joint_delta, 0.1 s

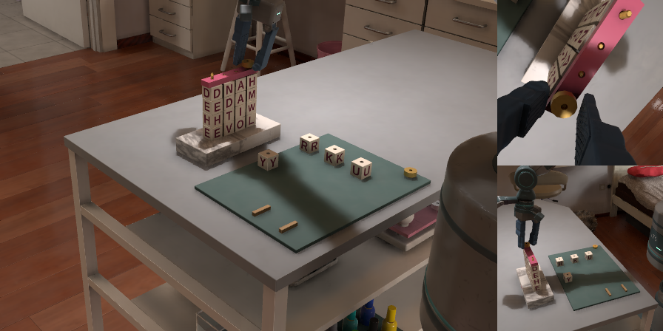R joints 1 55 70 5 45 60, 750 -4 182, 18 7 -98, 88 43 19, 33. Torso joints 220. Base. Camera -387 827 679, 70 -53 -47, -59 -81 2

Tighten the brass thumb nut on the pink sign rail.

R512517465559562157500 B500500500
